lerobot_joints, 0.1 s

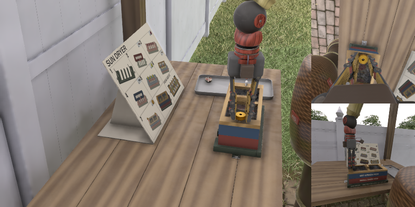R joints -23 7 32 110 0 30 -59, 445 172 131, 0 0 -100, 99 -14 0, 27. Torso joints 288. Camera 737 1114 672, -4 -88 -47, -100 6 -2
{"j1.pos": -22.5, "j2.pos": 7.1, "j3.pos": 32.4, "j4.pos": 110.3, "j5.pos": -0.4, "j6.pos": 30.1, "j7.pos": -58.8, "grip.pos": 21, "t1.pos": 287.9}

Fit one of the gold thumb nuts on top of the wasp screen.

{"j1.pos": -22.2, "j2.pos": 7.1, "j3.pos": 32.5, "j4.pos": 110.2, "j5.pos": 0.7, "j6.pos": 30.0, "j7.pos": -31.7, "grip.pos": 17, "t1.pos": 287.9}
